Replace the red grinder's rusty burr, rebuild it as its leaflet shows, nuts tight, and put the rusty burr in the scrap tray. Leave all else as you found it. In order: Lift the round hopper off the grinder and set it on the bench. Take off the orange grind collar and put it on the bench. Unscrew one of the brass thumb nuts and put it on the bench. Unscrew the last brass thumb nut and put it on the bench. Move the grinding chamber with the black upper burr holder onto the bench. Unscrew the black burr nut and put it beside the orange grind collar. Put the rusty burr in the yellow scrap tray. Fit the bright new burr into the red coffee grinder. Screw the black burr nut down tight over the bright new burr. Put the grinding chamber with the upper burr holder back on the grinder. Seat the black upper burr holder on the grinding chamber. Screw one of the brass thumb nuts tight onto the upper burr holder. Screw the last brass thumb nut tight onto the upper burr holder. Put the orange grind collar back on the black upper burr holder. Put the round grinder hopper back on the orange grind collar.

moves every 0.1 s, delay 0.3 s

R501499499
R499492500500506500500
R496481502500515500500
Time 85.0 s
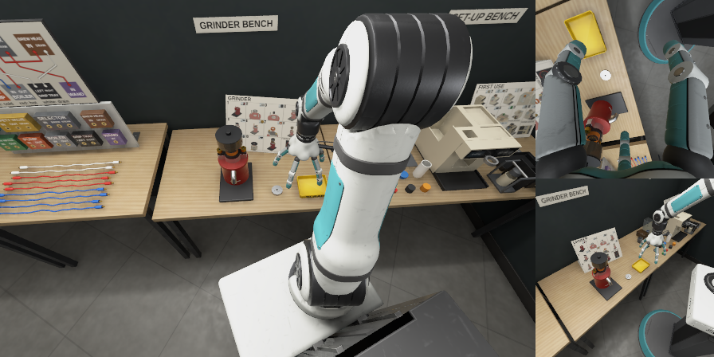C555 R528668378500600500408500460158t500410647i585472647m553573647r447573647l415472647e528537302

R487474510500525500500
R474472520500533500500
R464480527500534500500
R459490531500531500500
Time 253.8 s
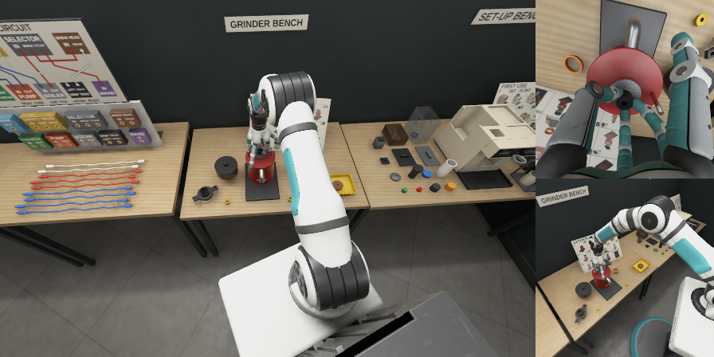C555 R490706431500600500431500572020t500482646i594469643m511514646r489515646l403469642e510581353

R501499499500552501500l504501502
R501498499500551501500
R501498499500551500500
R501499499500551500500
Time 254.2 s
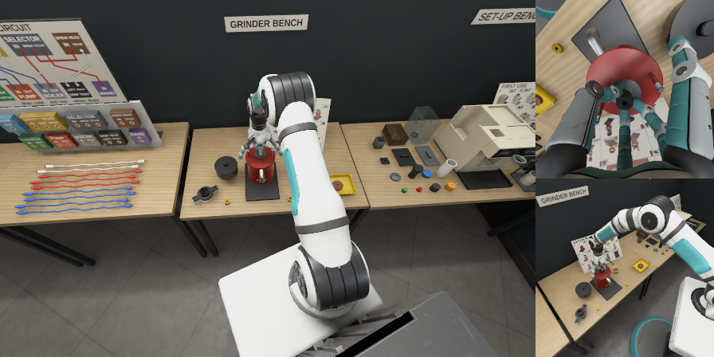C555 R490706431500600500501500600020t500482646i590471645m511514646r489515646l406470643e509581353

R501499499500552500500m493494496l502501501
R501498499500552500500
R501499499500551500500
R501499499500551500500
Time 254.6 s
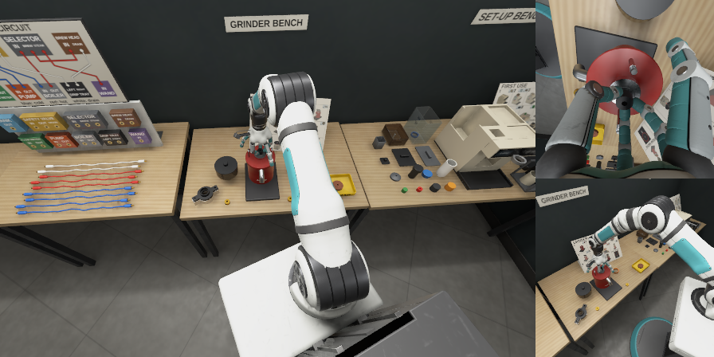C555 R490706431500600500571500571020t500482646i589471645m511514646r489515646l409470644e510581353

R501498499500552500500
R500499499500547500500
R500499499501528500500
hold
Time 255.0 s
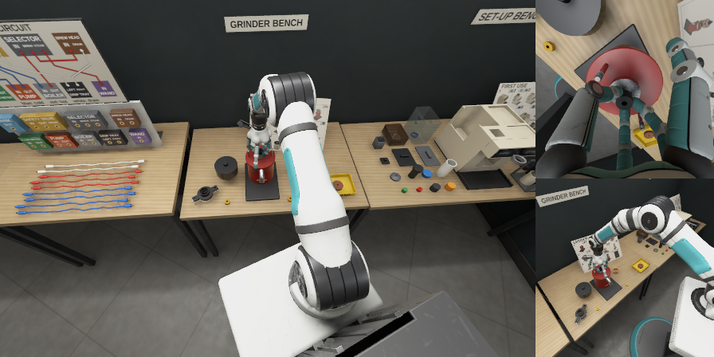C555 R490706431500600500600500501020t500482646i589471645m510514646r489515646l410471645e510581353

hold
Rm494494496r504490495l501500500
R500498499500501500500t500505498m497497498r502495498
Rt500499500m501500500r501500500l499500500
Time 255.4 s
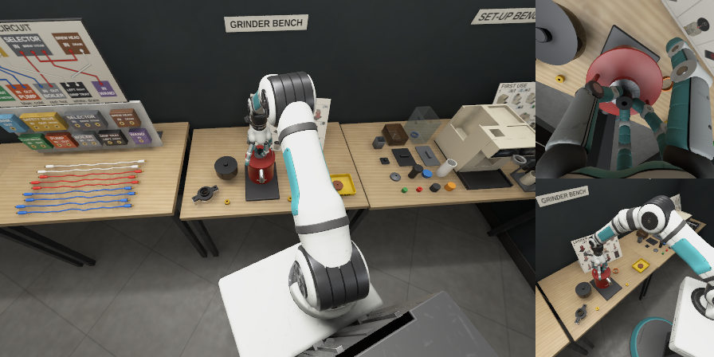C555 R490707432500600500594500467020t500482646i589471645m510514646r489515646l410471645e509581353

R501499499500497500500r500501500l499500500
R501499499500488500500m500501500r499500500
R501499499500472500500t500499499r499500499
R500499499500457500500m501501499r499501499
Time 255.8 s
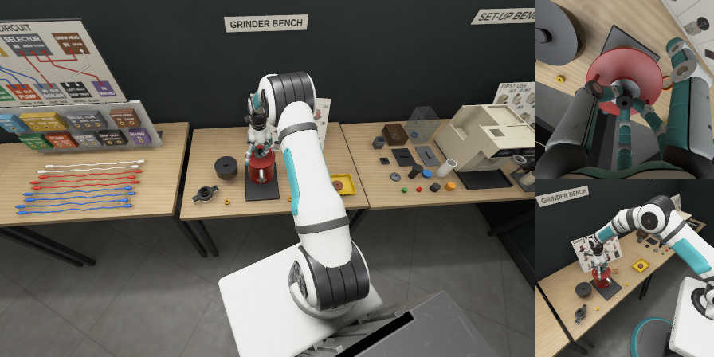C555 R490706431500600500594500467023t500480646i589471645m511515647r489516647l410471645e509581353

R501499499500450500500t500495500i503499499m504504499r497504500l497499498
R501499499500449500500i513496493m505505499l488496493
R501499499500449500500i516495491m503504500l484494490
R501499499500448500500i515495490r499502500l485495489
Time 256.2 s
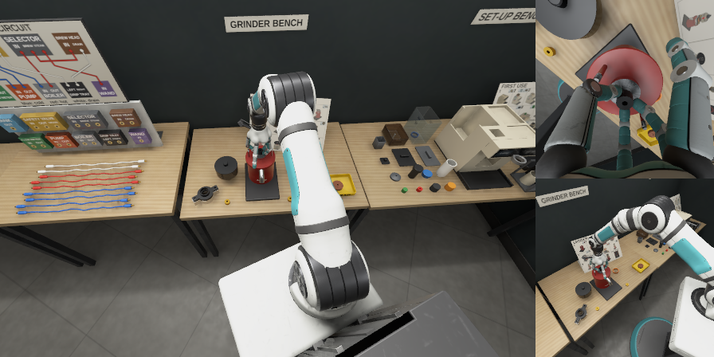C555 R490706431500600500600500505025t500479646i589471645m511517647r488516646l410471645e509581353

R501499500500448500500i512496491l491497493
R501500500499449500500i508497493l494498494
R501499499499449500500l493498493
R501499499500449500500i502499498
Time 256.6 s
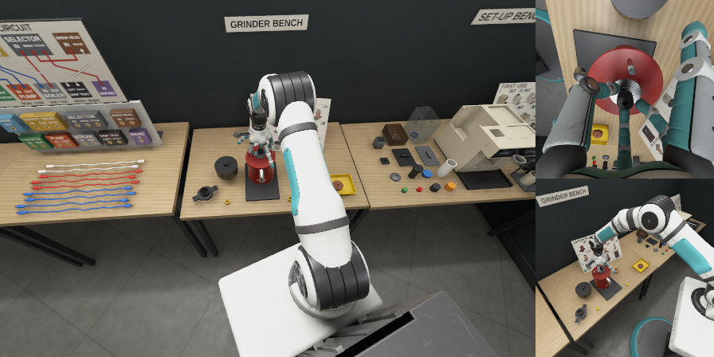C555 R490706431500600501560499580034t500475646i606466636m515521646r485519646l394466635e510580353

R501499499500449501500i503499497l494498494
R501499499500449500500t500501500i503499497m499499500r501499500l496498496
R501499499500449500500t500503499i501500499r502497499
R500499499500449500500t500501500i502500498r501499500
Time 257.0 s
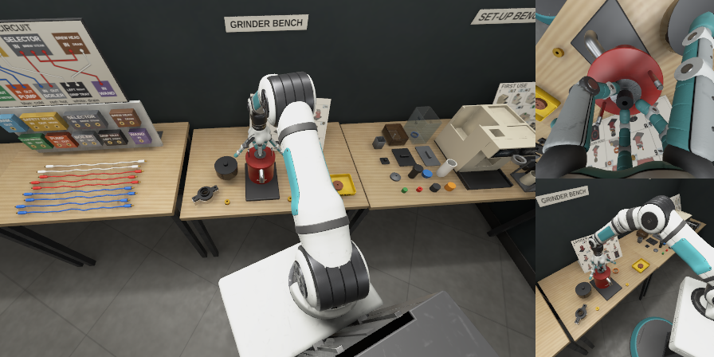C555 R490706431500600500487500599035t500475646i610464631m515521646r485521647l391465633e510581353

R500499499500449500500t500501500i502499498r501498500l497499497
R501499499500448500500t500499501r500500501
R501500499500448500500i503499497m502500501l496499496
R500499499500449500500m501500501r499501500
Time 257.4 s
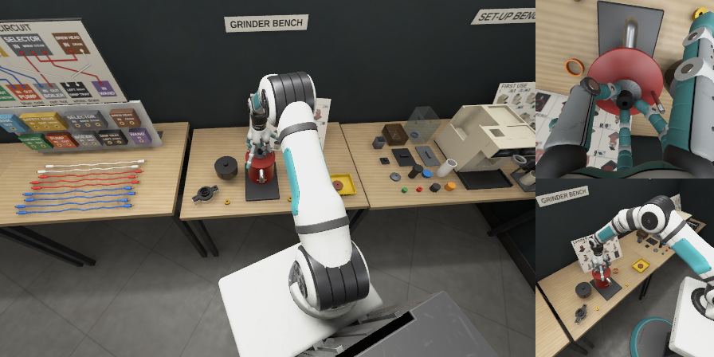C555 R490706431500600500422500562032t500476646i610464632m513520646r486519646l390464632e510581353

R500499499500449500500
R501499499500449500500l497499497
R501499499500449500500
R501499499500449500500l496499496
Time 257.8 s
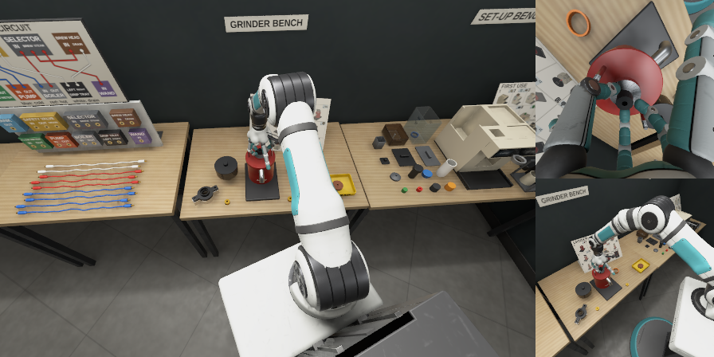C555 R490706431500600500401500489032t500476647i612464630m514520646r486519647l390464632e510581353

R500499499500449500500
R500499499500449500500
R501499499500449500500t500501500i501499499l498499498
R501499499500462500500t500505500m498497500r503497500
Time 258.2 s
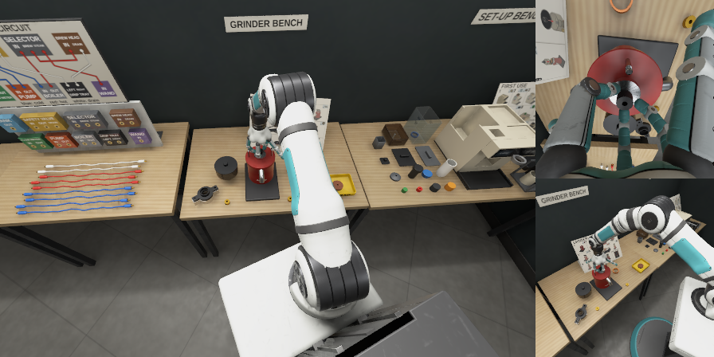C555 R490706431500600500436500423032t500475647i612464630m514519647r486519646l389464631e509581353

R501499499500480501500t500505500m497496500r503496500
Rt500506500i501500499m497496500r503496500
R501499500500501500500t500506500m497496500r503496500
R501499499500506500500t500500499m497496500r503496500
